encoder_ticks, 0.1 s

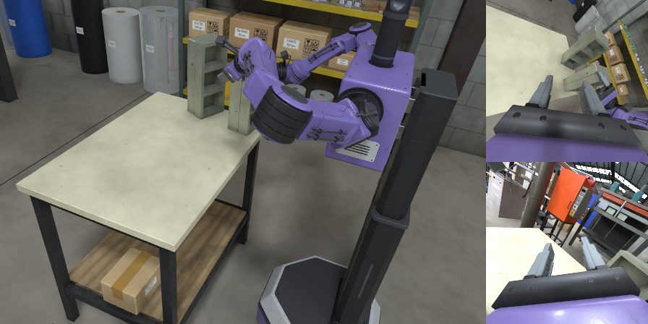R joints 105 77 54 138 -55 38 76, 506 -141 843, 83 56 2, 42 -66 62, 54. L joints 135 62 62 134 71 40 64, 476 72 917, 60 -60 -53, -36 -79 49, 53. Torso joints 776. Camera 42 1116 1366, 27 -78 -57, -92 -38 8
3241,2929,2661,3619,1425,2482,2913,54,3587,2757,2757,3574,2854,2507,2777,53,776

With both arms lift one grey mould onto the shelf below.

3167,2940,2622,3605,1210,2510,2912,54,3468,2667,2796,3543,2721,2403,3044,53,776
